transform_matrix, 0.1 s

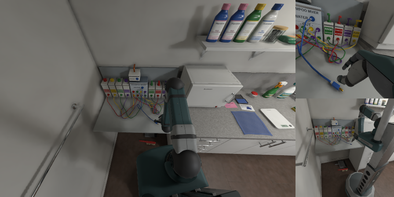R 474 -26 916, 36 36 -86, 75 -66 3, 12, tips 15 28 124, 16 66 125, 6 44 74. Base. Head -10 49. Camera 16 160 1790, 64 -11 -76, -17 -99 0
matrix: 0.556 0.749 0.361 0.474 0.655 -0.662 0.364 -0.026 0.512 0.034 -0.859 0.916; gripper: 0.012; thumb: 0.015 0.028 0.124; index: 0.016 0.066 0.125; middle: 0.006 0.044 0.074
base: 0.000 0.000 0.000
head: -0.170 0.861

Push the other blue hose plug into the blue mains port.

matrix: 0.544 0.742 0.392 0.470 0.630 -0.669 0.393 -0.015 0.555 0.033 -0.832 0.899; index: 0.015 0.066 0.125
